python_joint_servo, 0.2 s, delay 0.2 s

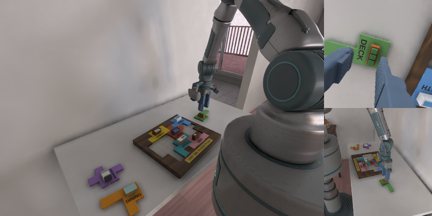R joints 53 52 103 0 24 -38, 357 -427 854, 0 0 -100, 26 97 0, 40. Torso joints 287. Base. Camera 141 442 1331, 43 -77 -48, -87 -49 0
arm.servo_j([0.919, 0.916, 1.804, 0.003, 0.422, -0.661])
arm.gripper.move(0.040)
torso.move(0.287)
base.move(0.000, 0.000, 0.000)

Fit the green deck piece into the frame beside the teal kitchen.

arm.servo_j([0.917, 0.981, 1.780, 0.003, 0.383, -0.666])
